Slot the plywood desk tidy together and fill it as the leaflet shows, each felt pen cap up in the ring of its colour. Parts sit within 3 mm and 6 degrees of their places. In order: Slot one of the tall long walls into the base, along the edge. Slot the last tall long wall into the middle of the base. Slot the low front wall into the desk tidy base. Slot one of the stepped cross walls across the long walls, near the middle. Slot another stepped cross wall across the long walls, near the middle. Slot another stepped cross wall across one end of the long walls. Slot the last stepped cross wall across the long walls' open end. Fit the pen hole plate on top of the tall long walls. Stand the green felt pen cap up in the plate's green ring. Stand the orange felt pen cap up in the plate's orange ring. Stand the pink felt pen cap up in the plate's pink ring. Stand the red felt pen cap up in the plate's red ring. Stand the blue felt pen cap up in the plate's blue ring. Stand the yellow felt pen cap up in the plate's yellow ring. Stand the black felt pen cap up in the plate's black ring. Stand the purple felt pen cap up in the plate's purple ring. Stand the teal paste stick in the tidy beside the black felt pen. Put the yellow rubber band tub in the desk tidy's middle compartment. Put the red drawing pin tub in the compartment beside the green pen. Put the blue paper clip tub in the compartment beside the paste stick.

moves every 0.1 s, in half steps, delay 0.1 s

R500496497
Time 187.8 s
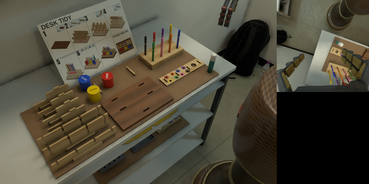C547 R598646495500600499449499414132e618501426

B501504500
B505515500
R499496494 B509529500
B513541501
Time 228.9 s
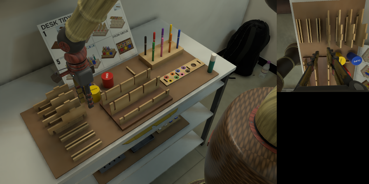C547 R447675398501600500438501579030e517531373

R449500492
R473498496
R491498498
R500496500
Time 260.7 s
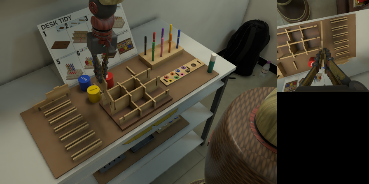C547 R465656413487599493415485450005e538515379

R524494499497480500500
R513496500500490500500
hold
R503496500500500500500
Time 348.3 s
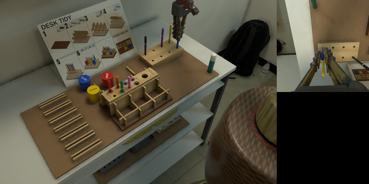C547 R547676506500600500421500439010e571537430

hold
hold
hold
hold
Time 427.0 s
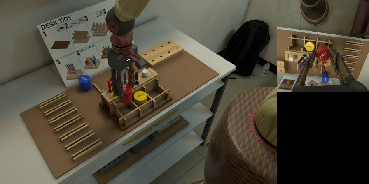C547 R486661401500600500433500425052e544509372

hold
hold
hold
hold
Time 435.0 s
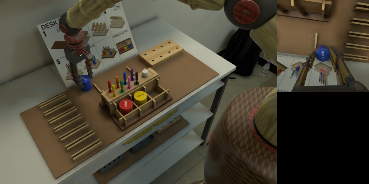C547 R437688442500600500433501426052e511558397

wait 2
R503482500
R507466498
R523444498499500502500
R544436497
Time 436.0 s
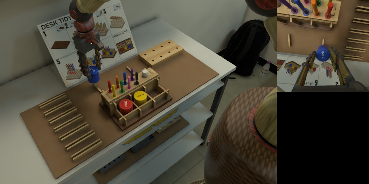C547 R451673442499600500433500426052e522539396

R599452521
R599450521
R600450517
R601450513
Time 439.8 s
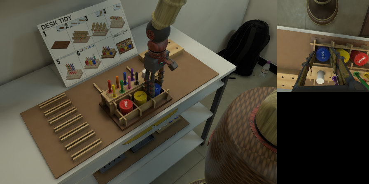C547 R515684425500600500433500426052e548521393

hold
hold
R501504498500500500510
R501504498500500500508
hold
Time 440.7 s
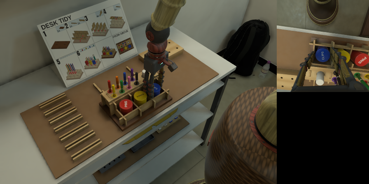C547 R515686425501600500433500426060e547522393

hold
hold
R500486500
R501470498500500500540
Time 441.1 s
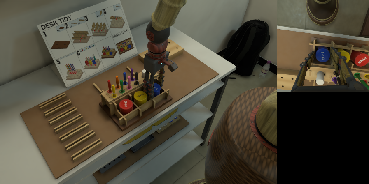C547 R515685425501600500433500426060e548522393

R500446497500500500540
R499426492500500500540
R491414480500500500540
R484414466498500499540
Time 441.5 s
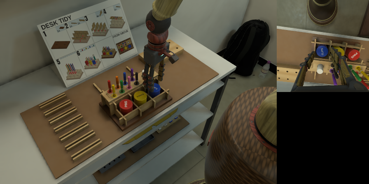C547 R514673424500600500433500426060e552515388

R477416458498500499540
R475422454497500500540
R477434455499498502540
R482446465500498500540
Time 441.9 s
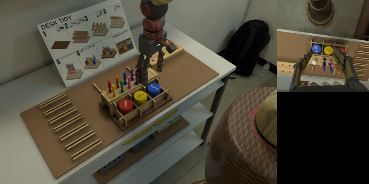C547 R510656415500600500433500426089e558504377

R489462476498500499539
R493476487
R499490494
R501494498
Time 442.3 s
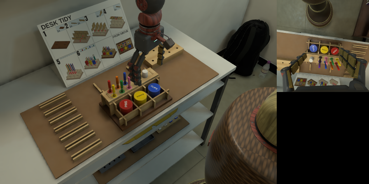C547 R507649410500600500434500425124e561500371

hold
hold
hold
hold
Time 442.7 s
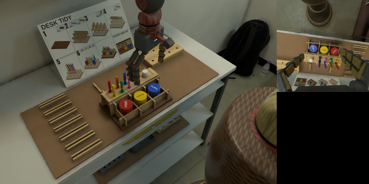C547 R507649410501600499434500425132e561499371

hold
hold
hold
hold
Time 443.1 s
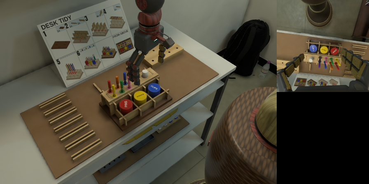C547 R507649410501600499434500425132e561499371

done
